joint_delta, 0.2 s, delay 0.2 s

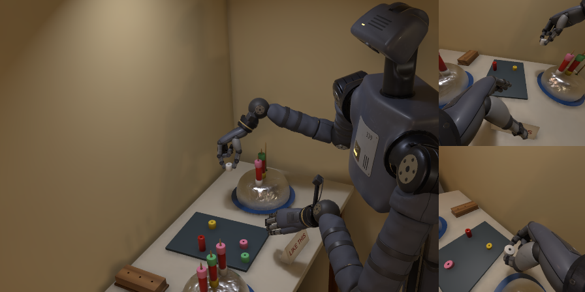R joints -16 37 34 113 61 -73 12, 425 -438 1013, 10 39 -91, 97 -25 0, 10, tips 15 28 124, 16 62 126, 6 44 69, -10 41 61, -22 40 55. L joints 22 11 -87 111 -11 -58 100, 271 -198 926, -15 -65 -75, -98 22 0, 96, tips 15 12 123, 21 -106 124, 4 -106 125, -13 -107 122, -28 -104 102. Torso joints 827. Camera 559 1065 1907, -6 -88 -48, -99 11 -7

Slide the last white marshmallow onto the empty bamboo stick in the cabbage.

R406504695516601428460490t500504499i501496499m500500501r500500501l500500500 L500500500500500499500500
